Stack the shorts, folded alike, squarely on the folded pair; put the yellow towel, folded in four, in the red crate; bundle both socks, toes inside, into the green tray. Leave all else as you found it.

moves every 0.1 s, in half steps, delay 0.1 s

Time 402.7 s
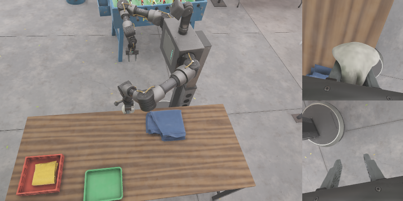C555 R483808576502600491401501485049e462719635 L480823451500600500486500599033e512723408

B503501498
B511501500
B522500499
B533500495
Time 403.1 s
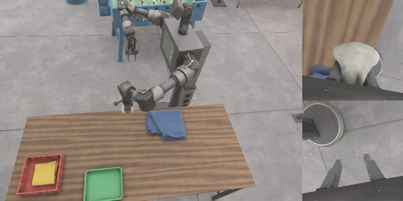C555 R481808575502600491401500485049e461719635 L478822450500600500485500599033e510723408

B543500494
R492502499500500500500 B551500495
B558500495
B562499495
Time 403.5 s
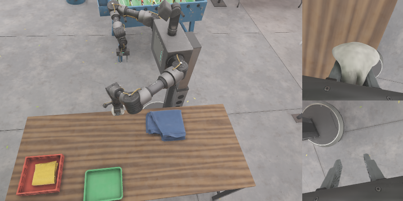C555 R460808570502600491401500485049e443719630 L458823445500600500485500599033e493723403

L500500500 B565499495
B563499497
B562499499
B557499499
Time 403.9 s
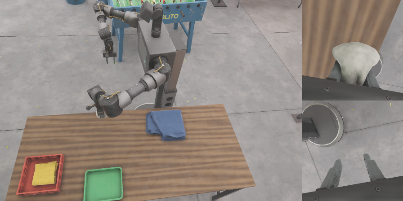C555 R433808563502600491401500485049e417719624 L430823439501600500485500599033e465723397

B552499499
B542499500
B533499501
R506498502 B522499502
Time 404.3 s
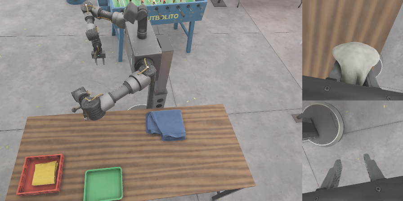C555 R412808559502600491401501486049e395719619 L409823434501600500486500599033e442723392

B511499502
B505499506
B506499516
B512500530
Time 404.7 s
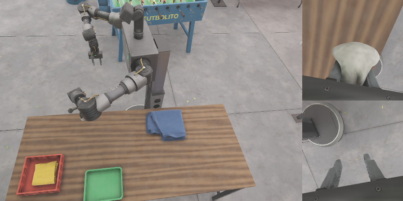C555 R408808557502600491401500485049e389719617 L405823432500600500485500599033e436723390

L496504494 B518500543
R492502492 L495506491 B524500553
B528501563
R500500496 B531501571
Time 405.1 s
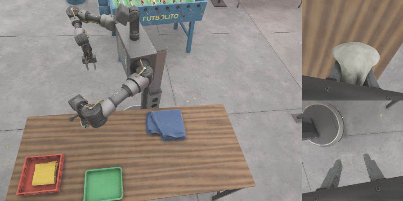C555 R395808540503600491404500472049e371719600 L410823416501600500472500596033e445723380

B533502574
L503498499 B533502575
B533502576
B532502571
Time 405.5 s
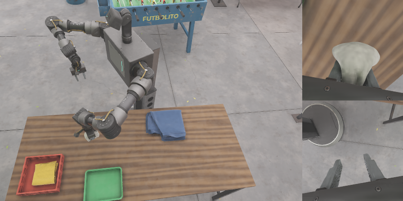C555 R380808509505600492413500451049e344719563 L422823392500600500451500587033e464723365

B530502566
B526501558
B521501547
R502498505 B515501535
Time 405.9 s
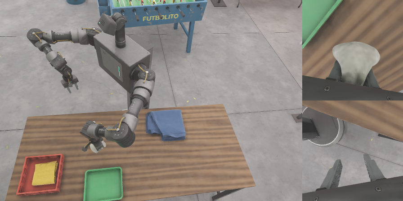C555 R373808481506600494423501436049e326719526 L436823374500600501436500577033e483723355

L500498504 B509500521
B504500508
R499500506 L498496506
hold
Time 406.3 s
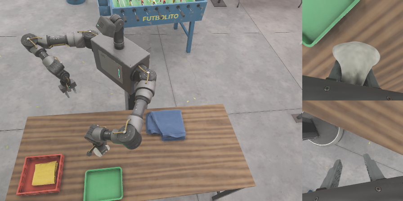C555 R372808473506600494427500431049e322719511 L441823369500600501431500573033e491723352

hold
hold
hold
hold
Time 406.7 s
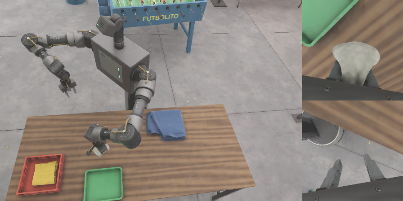C555 R372808473506600494427500432049e322719511 L441823370500600501432500573033e491723352

hold
L500500500
L502500490500504500500
L503504477500508500500
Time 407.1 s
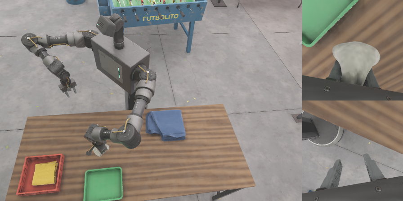C555 R372808474506600494427500432049e322719512 L441823370500600500432500573033e491723352

L507506457500514500500
L509510443500518500500
L509510432500522500500
L509510428499524502500
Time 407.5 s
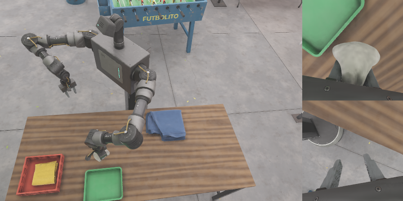C555 R372808474506600494427500432049e322719512 L442824360500600501440500580033e493723352

L510510426499524502500
L510510426498524499500
L509510428498524499500
L508512430499524502500
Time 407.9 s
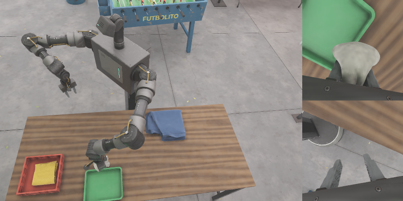C555 R372808474506600494427500432049e322719512 L444827344500600500456500590033e495724352

L508522434499522502500
L506534440498522499500
L501544446498522499500
L500552450500520500500
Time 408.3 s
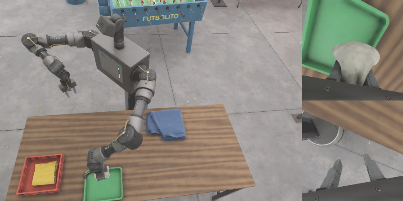C555 R372808474506600494427500432049e322719512 L446832330500600500471500596033e492726352

L498558458499518502500
L495560465499516502500
L490564476e457570530
L488562488e457576536
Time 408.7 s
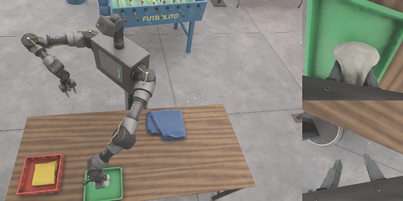C555 R372808474506600494427500432049e322719512 L445845322500600501484499599033e483737356

L490550498498500499500
L494532499
L496516500
hold
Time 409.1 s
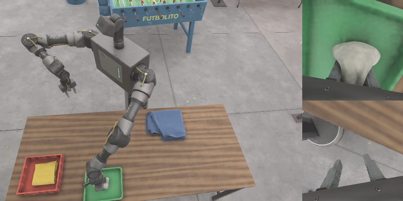C555 R372808474506600494427500432049e322719512 L443854321500600500484500599033e476749363

hold
hold
hold
hold
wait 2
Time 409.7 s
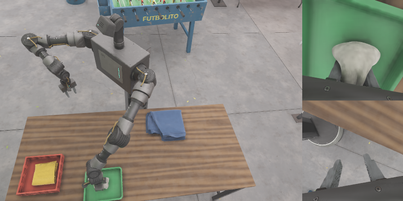C555 R372808474506600494427500432049e322719512 L443854321500600500484500599033e475750363

L501502498
hold
hold
hold
L502500501500500500513
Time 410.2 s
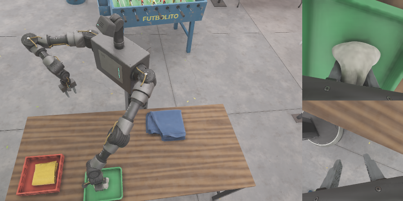C555 R372808474506600494427500432049e322719512 L443854321500600500484500599033e475750363

hold
hold
hold
L500500500500500500514
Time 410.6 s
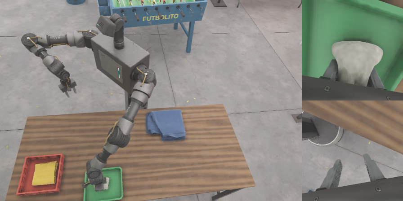C555 R372808474506600494427500432049e322719512 L443854321500600500484500599046e475750363

hold
hold
hold
L500498500500500500515
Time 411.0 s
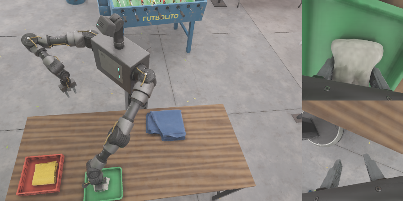C555 R372808474506600494427500432049e322719512 L443854321500600500484500599060e475750363

hold
hold
hold
L500500500500500500515
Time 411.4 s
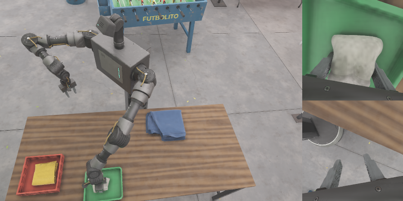C555 R372808474506600494427500432049e322719512 L443854321500600500484500599075e475750363

L500498500
hold
hold
L500500500500500500515
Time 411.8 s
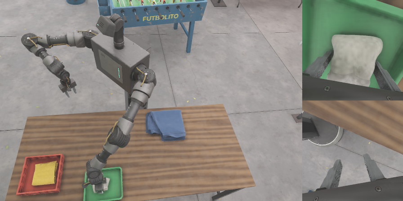C555 R372808474506600494427500432049e322719512 L443854321500600500484500599090e475749363

hold
hold
hold
L500498500500500500505
hold
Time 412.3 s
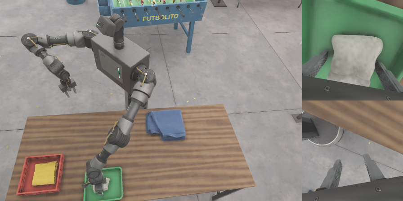C555 R372808474506600494427500432049e322719512 L443854321500600500484500599105e475750363

hold
hold
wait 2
L500486500
L499470502
